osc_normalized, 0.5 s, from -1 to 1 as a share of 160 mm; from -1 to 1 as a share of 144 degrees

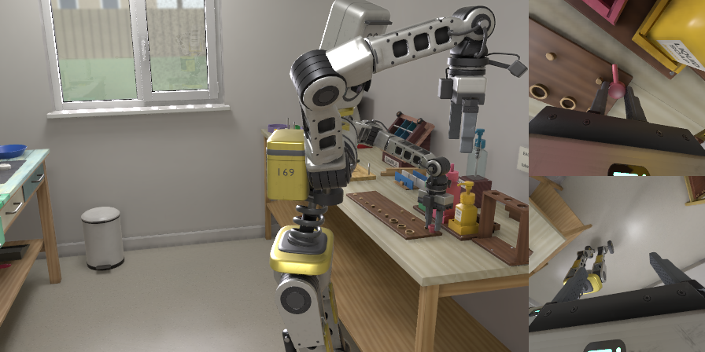R 302 -354 1331, 0 0 -100, 0 -100 0, 110. L 381 329 884, 0 0 -100, 68 -73 0, 28. Base. Camera 105 -1325 1534, -18 94 -28, 98 18 -1

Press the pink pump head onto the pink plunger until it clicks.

[0.000, 0.000, 0.000, 0.000, 0.000, 0.000, -1.00, 0.001, -0.001, 0.283, 0.000, 0.000, 0.000, 0.60, 0.000, 0.000, 0.000]
